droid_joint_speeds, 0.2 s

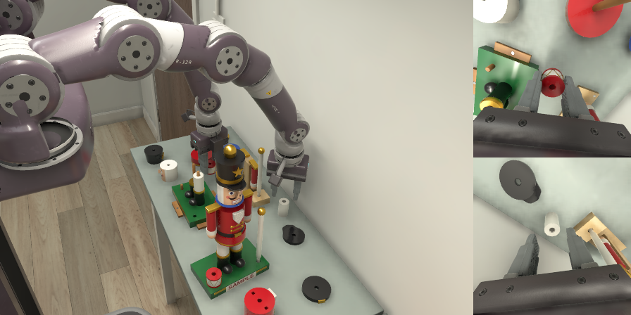R joints -5 80 13 52 13 29 -56, 577 -118 80, 9 12 -99, -78 63 0, 45. L joints -14 59 48 54 -2 19 -61, 452 92 56, 1 1 -100, 98 21 1, 33. Torso joints 919. Base. Camera 116 -797 780, 34 73 -59, 91 -42 1

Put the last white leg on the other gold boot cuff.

[0.00, 0.01, -0.01, -0.02, -0.01, 0.01, 0.01, 0.52, -0.33, -0.65, 0.54, 0.70, -0.16, -0.60, -0.42, 0.69, 0.000, 0.000, 0.000, 0.00]
